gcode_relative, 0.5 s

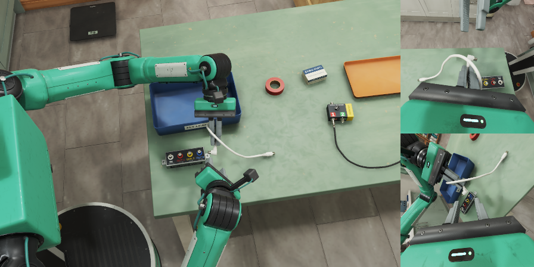R 561 -63 168, 18 78 -60, 53 -59 -61, 36. L 592 32 133, -23 -66 -72, -93 36 -4, 5. Camera 442 -522 1173, 10 49 -87, 95 -30 -6

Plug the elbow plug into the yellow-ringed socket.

T1 G91 G1 X5.9 Y15.9 Z4.1 A8.4 B18.6 C-1.9 S36.4
T2 G91 G1 X-4.4 Y0.3 Z12.9 A-2.2 B-1.4 C-7.6 S0.0
